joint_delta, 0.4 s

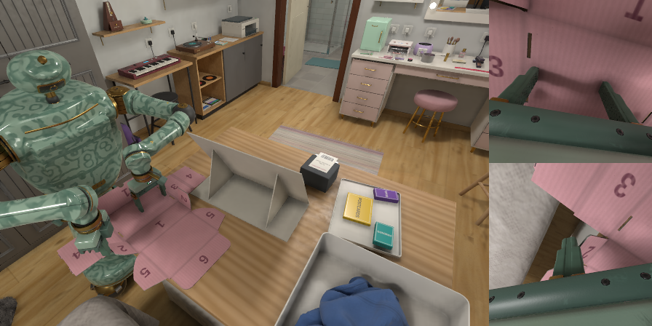R joints 113 35 -99 90 -117 104 -22, 573 -184 55, 0 -1 -100, -69 73 -1, 0. L joints 101 21 -90 103 120 -108 114, 484 47 15, 0 0 -100, -4 -100 0, 93. Torso joints 195. Base. Camera 1172 -288 727, -47 63 -62, 81 58 -2

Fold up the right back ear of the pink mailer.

R513456509474510516509500 L486497494493484506498502 T499 B500500500
